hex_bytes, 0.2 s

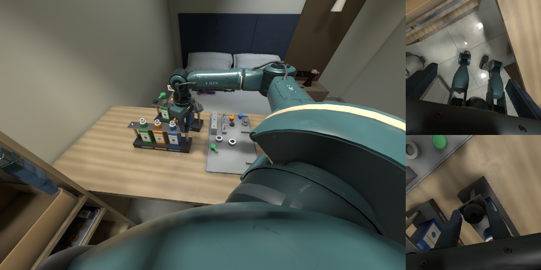R -77 401 457, 0 100 1, -47 1 -88, 39. L -295 215 54, 0 100 0, 71 0 71, 110. Base. Head -45 45. Camera 545, 0 71 71, 100 0 0

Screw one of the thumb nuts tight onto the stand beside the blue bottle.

80080080080080080DD40800800800800800800000800800800800800
